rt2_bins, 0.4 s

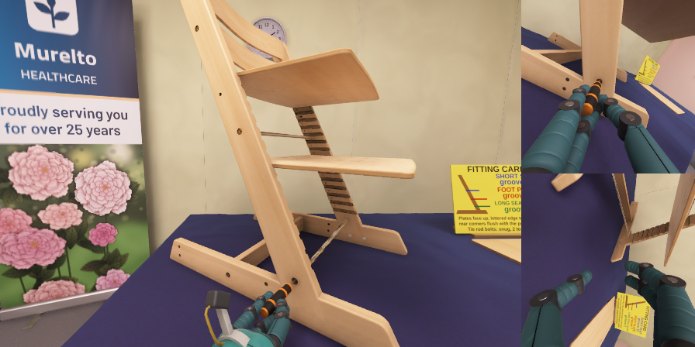R 484 -388 222, 83 25 -49, 47 15 87, 46, tips 0 -32 145, 12 31 147, -12 32 146. L 515 2 106, 89 -46 -8, -38 -82 43, 0, tips 0 -8 148, 12 -35 158, -12 -10 156. Base. Head 5 7. Camera 199 9 362, 99 9 -13, 9 -100 0

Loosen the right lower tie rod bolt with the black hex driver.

0 128 128 128 128 128 128 161 128 128 128 128 128 128 128 128 128 129 128 129 111 138 130 255 128 129 129 128 128 128 128 128 128 128 128 128 128 128
